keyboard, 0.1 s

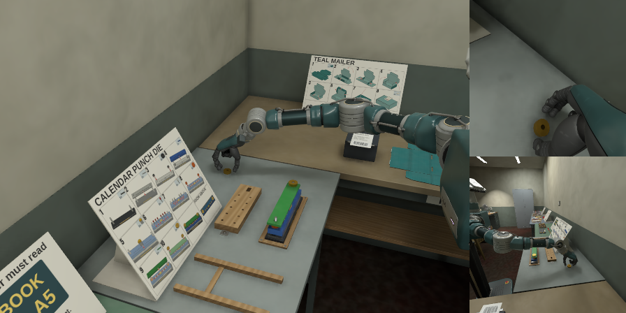R -30 804 1352, 0 100 0, -93 0 36, 44, tips 15 18 124, 24 76 126, 6 76 125, -10 40 66, -22 39 59. Base. Camera 1632, 0 49 87, 100 0 0

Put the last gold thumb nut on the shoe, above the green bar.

> f3 x8 thumb 0 2 0 index 0 -2 0 middle 0 -2 0
